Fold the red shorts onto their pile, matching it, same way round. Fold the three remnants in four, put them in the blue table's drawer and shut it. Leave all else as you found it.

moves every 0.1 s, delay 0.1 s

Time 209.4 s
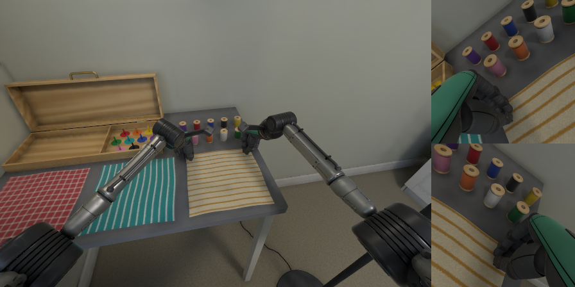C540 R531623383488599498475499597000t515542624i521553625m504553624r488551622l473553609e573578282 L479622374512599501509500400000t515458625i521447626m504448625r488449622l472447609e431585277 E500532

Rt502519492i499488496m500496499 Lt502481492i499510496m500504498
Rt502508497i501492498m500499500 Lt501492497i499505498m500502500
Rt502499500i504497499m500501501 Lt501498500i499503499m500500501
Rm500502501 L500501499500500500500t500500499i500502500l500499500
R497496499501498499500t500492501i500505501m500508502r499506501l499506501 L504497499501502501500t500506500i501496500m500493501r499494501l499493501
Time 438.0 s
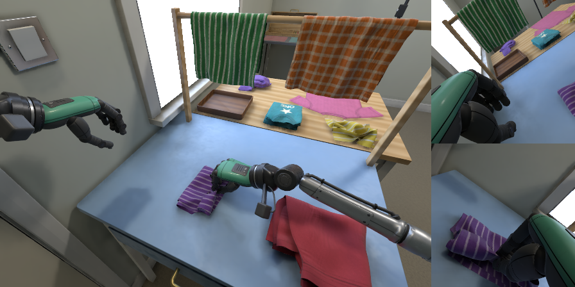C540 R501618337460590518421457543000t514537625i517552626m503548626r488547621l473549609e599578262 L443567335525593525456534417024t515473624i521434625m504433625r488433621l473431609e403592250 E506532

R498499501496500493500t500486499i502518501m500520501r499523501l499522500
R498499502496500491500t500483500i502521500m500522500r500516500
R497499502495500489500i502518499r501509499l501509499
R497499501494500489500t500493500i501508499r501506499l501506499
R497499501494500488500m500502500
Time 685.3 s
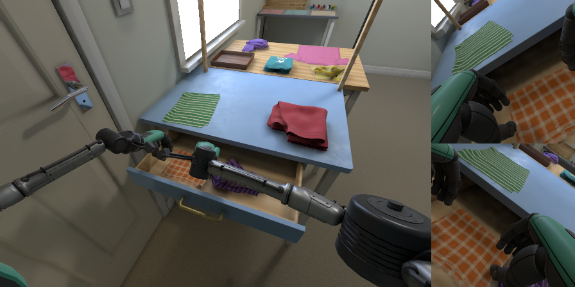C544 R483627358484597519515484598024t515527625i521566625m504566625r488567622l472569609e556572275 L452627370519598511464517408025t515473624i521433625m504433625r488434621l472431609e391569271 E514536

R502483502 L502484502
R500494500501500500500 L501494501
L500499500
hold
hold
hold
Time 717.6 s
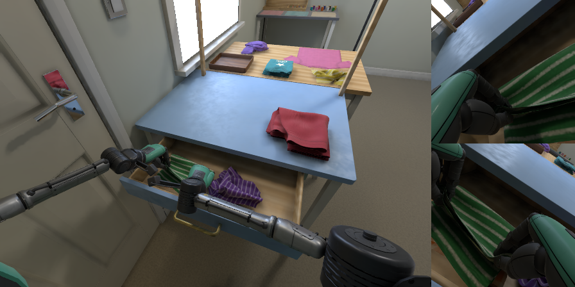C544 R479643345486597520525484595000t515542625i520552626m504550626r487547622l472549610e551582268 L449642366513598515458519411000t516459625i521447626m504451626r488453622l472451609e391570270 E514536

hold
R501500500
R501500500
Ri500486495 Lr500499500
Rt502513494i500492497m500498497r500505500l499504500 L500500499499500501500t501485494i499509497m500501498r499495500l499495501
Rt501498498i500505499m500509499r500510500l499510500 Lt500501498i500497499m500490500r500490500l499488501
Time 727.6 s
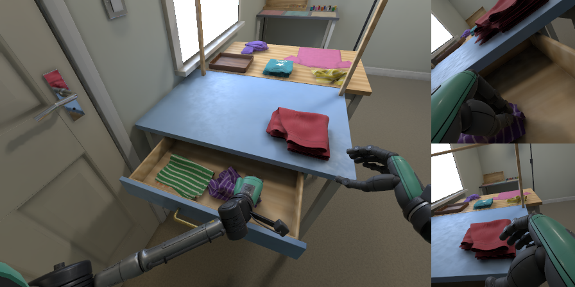C544 R574589320451558565560468573060t515509624i521584625m504584625r487584622l472587610e627543204 L530640331521594529466534412000t514460625i520450626m504452626r488453622l472451609e432602263 E514536

hold
hold
L500500500
hold
L500501500
hold
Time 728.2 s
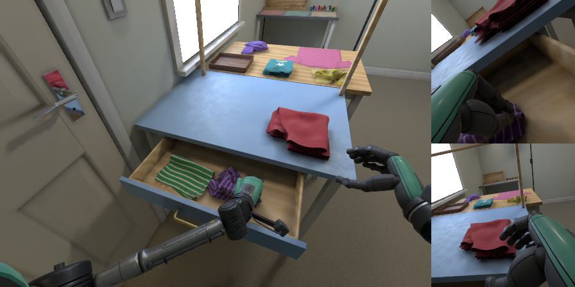C544 R574589320451558565560468573060t515509624i521584625m504584625r487584622l472587610e627543204 L530641331521594529466534413000t515460625i522450626m504452626r488453622l472451609e432602263 E514536

hold
hold
L499500500
hold
L500500500
hold
L500500500
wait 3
L500496500
L499491500
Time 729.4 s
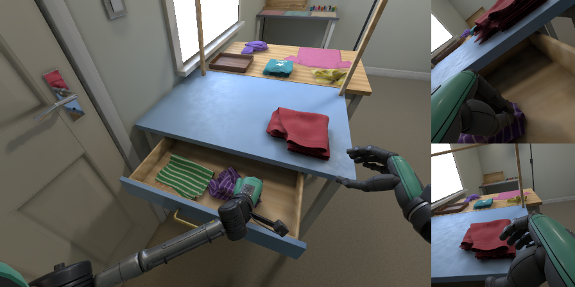C544 R574589320451558565560468573060t515509624i521584625m504584625r487584622l472587610e627543204 L530641331521594529466534413000t515460625i522450626m504452626r488453622l472451609e432603262 E514536

L499488501e498497506
L500488501
L500488501
L500487501
L499482501502500499500
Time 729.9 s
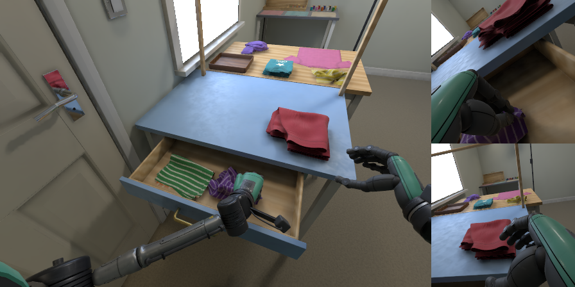C544 R574589320451558565560468573060t515509624i521584625m504584625r487584622l472587610e627543204 L530635332521594529466534413000t515460625i522450626m504452626r488453622l472451609e431602264 E514536

L499477501505500497500
L499475501505500496500
L499475502505500496500
L500475502506500496500e495497502
L500475501506501496500
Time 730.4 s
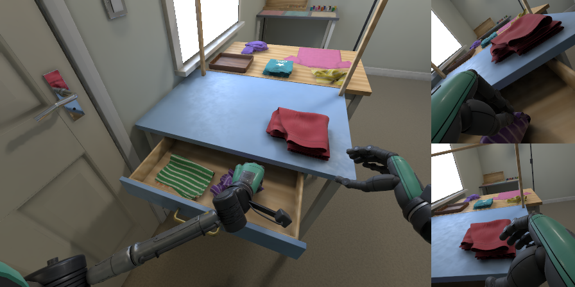C544 R574589320451558565560468574060t515509624i521584625m504584625r487584622l472587610e627543204 L529623333525590535468542415000t515460625i522450626m504452626r488453622l472451609e429601264 E514536

L500474501505501496500
L499476502505500497500
L500485501504500498500
L500495500
hold
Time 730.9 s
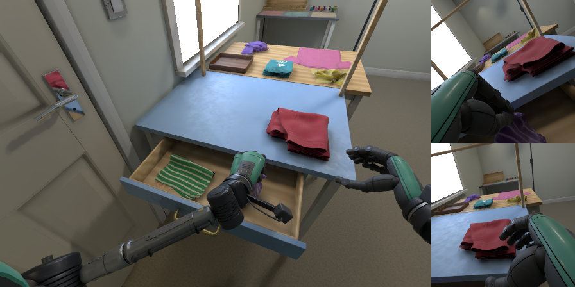C544 R574589320451558565560468574060t515509624i521584625m504584625r487584622l472587610e627543204 L529611334531585543470552420000t515460625i522450626m504452626r488453622l472451609e427600265 E514536

hold
hold
hold
hold
hold
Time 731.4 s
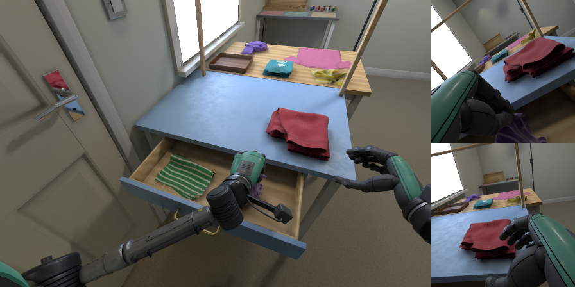C544 R574589320451558565560468574060t515509624i521584625m504584625r487584622l472587610e627543204 L529611334531585544470552420000t515460625i522450626m504452626r488453622l472451609e427600265 E514536

hold
hold
L500497500
L499484502502500498500
L498470503504500496500
L498464503505500496500e498496508
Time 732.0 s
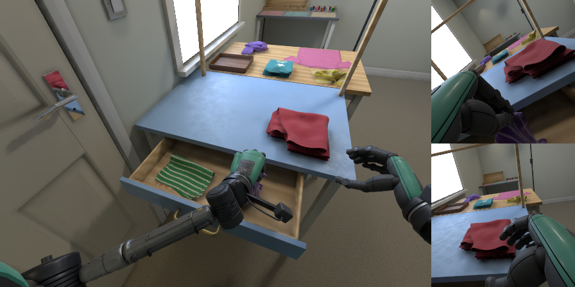C544 R574589320451558565560468573060t515509624i521584625m504584625r487584622l472587610e627543204 L529609334532584544471553421000t515460625i522450626m504452626r488453622l472451609e427600265 E514536

L498463503506500496500e499496510
L498463503506500496500e500496509
L498463504505500496500
L498463504505500496500
L498464503505500496500
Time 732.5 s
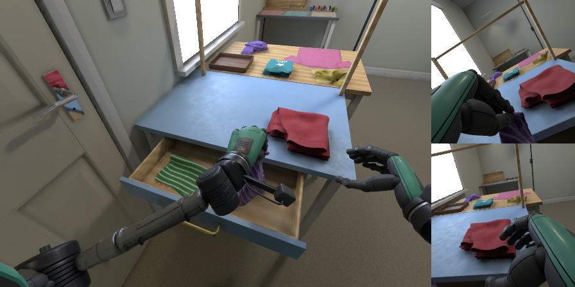C544 R574589320451558565560468573060t515509624i521584625m504584625r487584622l472587610e627543204 L528588336538576552475563426000t515460625i522450625m504452626r488453622l472451609e427598270 E514536

L497464505505500496500
L496465507504501496500e501493513
L495466509504501497500e500491515
L495467509504500497500e501491514
L495466509504500496500
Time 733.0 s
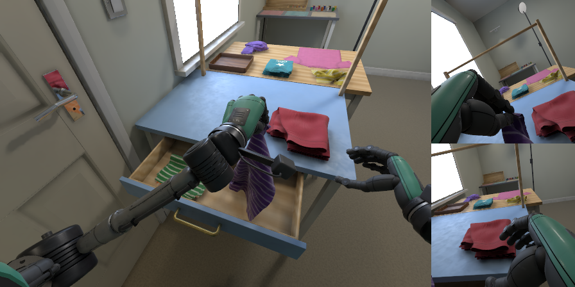C544 R574589320451558565560468573060t515509624i521584625m504584625r487584622l472587610e627543204 L527569340544569558479571432000t515460625i522450625m504452626r488453622l472451609e428595276 E514536

L496466508504500496500
L496466508504500497500
L496468508504501497500
L497480505
L499494502501500499500
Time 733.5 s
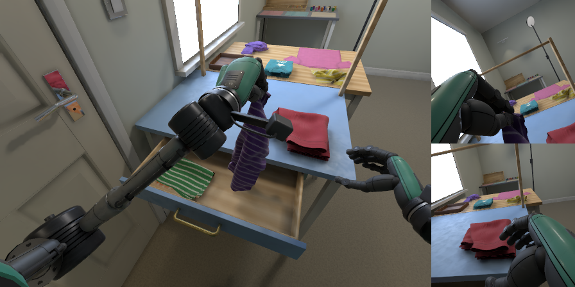C544 R574589320451558565560468573060t515509624i521584625m504584625r487584622l472587610e627543204 L525551345548562563483576438000t515460625i522450625m504452626r488453622l472451609e430591283 E514536

L500499500
hold
hold
hold
hold
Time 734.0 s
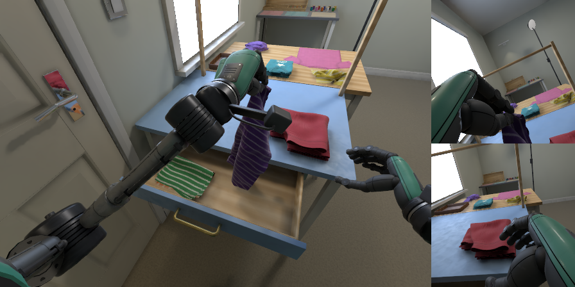C544 R574589320451558565560468574060t515509624i521584625m504584625r487584622l472587610e627543204 L524549345548561563484577438000t515460625i522450625m504452626r488453622l472451609e430590284 E514536

hold
hold
hold
hold
hold
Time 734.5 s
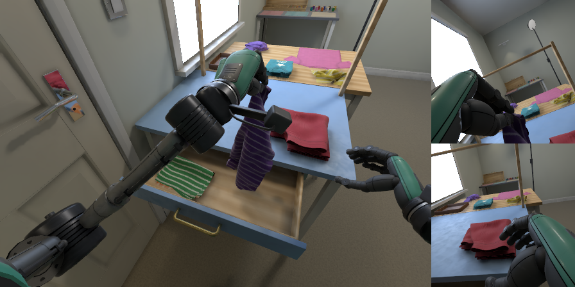C544 R574589320451558565560468573060t515509624i521584625m504584625r487584622l472587610e627543204 L524549345548561563484577438000t515460625i522450625m504452626r488453622l472451609e430590283 E514536

hold
hold
hold
hold
hold
